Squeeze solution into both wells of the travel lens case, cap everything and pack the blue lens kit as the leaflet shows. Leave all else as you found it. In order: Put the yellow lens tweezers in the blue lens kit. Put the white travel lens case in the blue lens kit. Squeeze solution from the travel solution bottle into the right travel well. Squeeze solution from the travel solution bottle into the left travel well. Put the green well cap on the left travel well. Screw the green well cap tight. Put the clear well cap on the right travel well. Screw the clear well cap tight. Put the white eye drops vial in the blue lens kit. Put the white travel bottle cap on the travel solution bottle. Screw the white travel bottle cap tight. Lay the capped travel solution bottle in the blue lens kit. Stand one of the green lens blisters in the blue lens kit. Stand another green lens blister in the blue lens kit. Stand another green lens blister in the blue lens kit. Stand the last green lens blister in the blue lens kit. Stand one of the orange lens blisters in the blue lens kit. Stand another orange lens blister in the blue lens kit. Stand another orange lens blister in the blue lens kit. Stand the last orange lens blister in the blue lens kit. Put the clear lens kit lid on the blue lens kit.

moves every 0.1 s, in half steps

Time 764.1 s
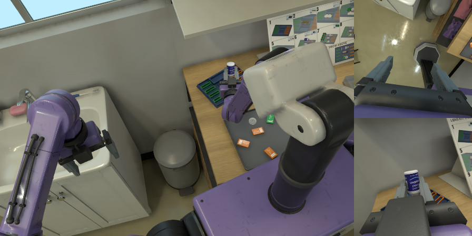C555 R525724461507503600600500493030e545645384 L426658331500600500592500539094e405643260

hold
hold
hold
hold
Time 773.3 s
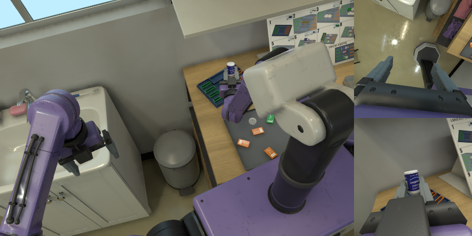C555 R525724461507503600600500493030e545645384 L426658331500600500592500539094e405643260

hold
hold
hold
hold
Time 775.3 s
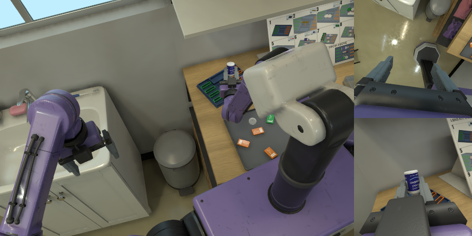C555 R525724461507503600600500493030e545645384 L426658331500600500592500539094e405643260

hold
hold
hold
hold
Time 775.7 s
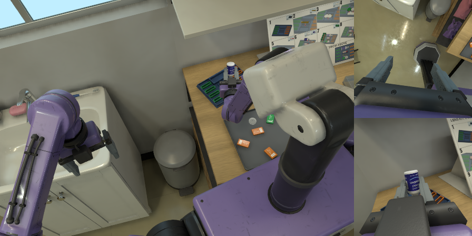C555 R525724461507503600600500493030e545645384 L426658331500600500592500539094e405643260

hold
hold
hold
hold
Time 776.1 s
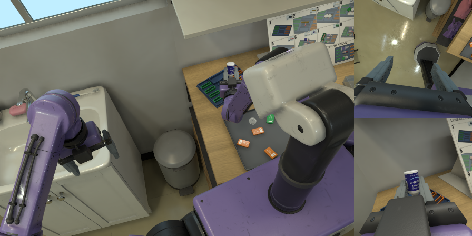C555 R525724461507503600600500493030e545645384 L426658331500600500592500539094e405643260

hold
hold
hold
hold
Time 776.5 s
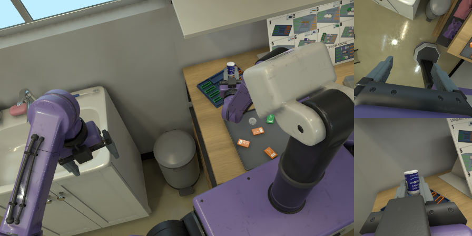C555 R525724461507503600600500493030e545645384 L426658331500600500592500539094e405643260

hold
hold
hold
hold
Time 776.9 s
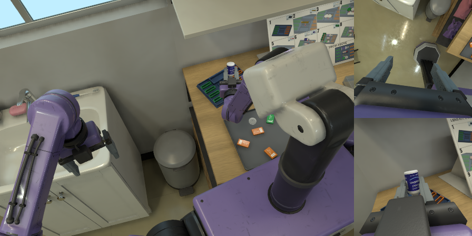C555 R525724461507503600600500493030e545645384 L426658331500600500592500539094e405643260

hold
hold
hold
hold
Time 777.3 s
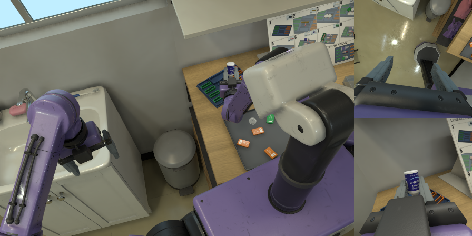C555 R525724461507503600600500493030e545645384 L426658331500600500592500539094e405643260

hold
hold
hold
hold
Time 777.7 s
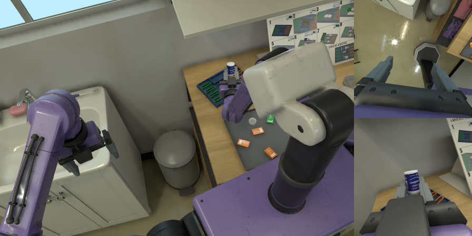C555 R525724461507503600600500493030e545645384 L426658331500600500592500539094e405643260

hold
hold
hold
hold
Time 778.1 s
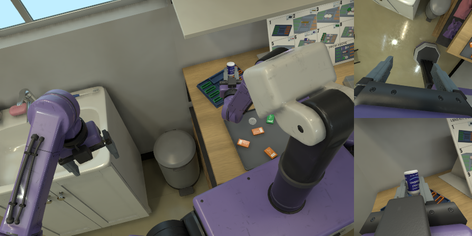C555 R525724461507503600600500493030e545645384 L426658331500600500592500539094e405643260

hold
hold
hold
hold
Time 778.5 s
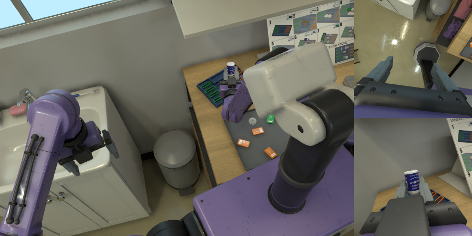C555 R525724461507503600600500493030e545645384 L426658331500600500592500539094e405643260

hold
hold
hold
hold
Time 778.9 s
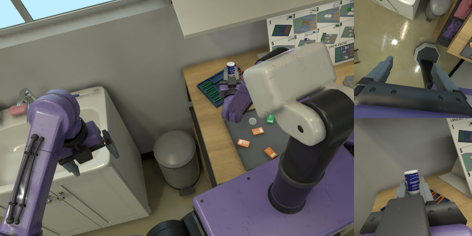C555 R525724461507503600600500493030e545645384 L426658331500600500592500539094e405643260

hold
hold
hold
hold
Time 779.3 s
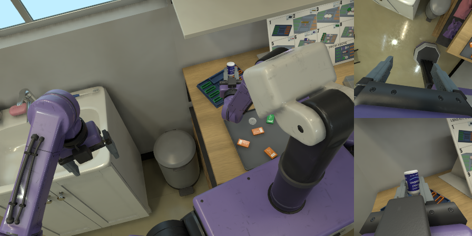C555 R525724461507503600600500493030e545645384 L426658331500600500592500539094e405643260

hold
hold
hold
hold
